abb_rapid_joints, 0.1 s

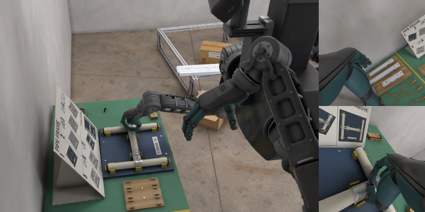R joints -12 22 2 122 -8 -88 55, 426 -387 798, 0 0 -100, 65 -76 0, 2, tips 18 34 106, 23 57 108, 6 44 64, -10 43 57. L joints 120 71 -56 135 108 -110 66, 293 246 1297, 0 0 -100, -100 0 0, 96, tips 15 12 123, 21 -106 124, 4 -106 125, -13 -107 122. Torso joints 338. Base. Camera 544 908 1848, -15 -80 -58, -99 17 2
T_ROB_R: MoveAbsJ [-11.9,21.8,1.6,121.9,-8.5,-88.3,55.4], vmax, fine, tool0;
T_ROB_R: g_MoveTo 1.9;
T_ROB_R: Set_thumb [17.9,33.8,106.4];
T_ROB_R: Set_index [22.8,57.1,108.3];
T_ROB_R: Set_middle [6.3,44.2,64.3];
T_ROB_R: Set_ring [-9.8,42.9,57.3];
T_ROB_L: MoveAbsJ [119.7,71.4,-55.7,135.0,108.4,-110.5,66.4], vmax, fine, tool0;
T_ROB_L: g_MoveTo 96.0;
T_ROB_L: Set_thumb [15.1,12.0,123.1];
T_ROB_L: Set_index [21.1,-105.7,124.2];
T_ROB_L: Set_middle [4.0,-106.3,125.3];
T_ROB_L: Set_ring [-12.5,-106.8,121.6];
Set_torso [338.0];
Set_base [0.0,0.0,0.0];

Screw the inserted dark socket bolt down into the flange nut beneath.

T_ROB_R: MoveAbsJ [-19.2,34.3,6.1,122.9,15.5,-70.0,33.3], vmax, fine, tool0;
T_ROB_R: g_MoveTo 4.1;
T_ROB_R: Set_thumb [18.0,33.0,106.4];
T_ROB_R: Set_index [22.7,61.1,108.3];
T_ROB_R: Set_middle [6.3,44.2,67.2];
T_ROB_R: Set_ring [-9.8,41.9,59.3];
T_ROB_L: MoveAbsJ [119.7,71.3,-55.7,134.9,108.2,-110.5,66.2], vmax, fine, tool0;
Set_base [0.1,0.1,0.0];
